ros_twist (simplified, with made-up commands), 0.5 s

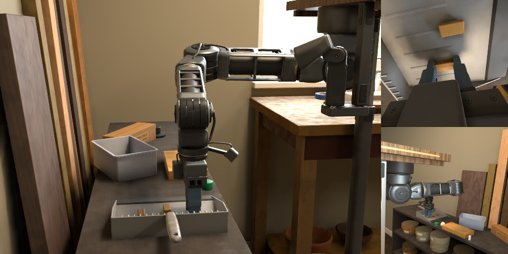R 771 261 19, -1 -1 -100, 1 -100 1, 33. Camera 893 1190 422, -12 -97 -22, -99 12 0

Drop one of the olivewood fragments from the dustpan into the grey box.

twist: {linear: {x: 0.012, y: -0.021, z: 0.078}, angular: {x: 0.00, y: 0.00, z: 0.00}}
gripper: {position: 0.000}
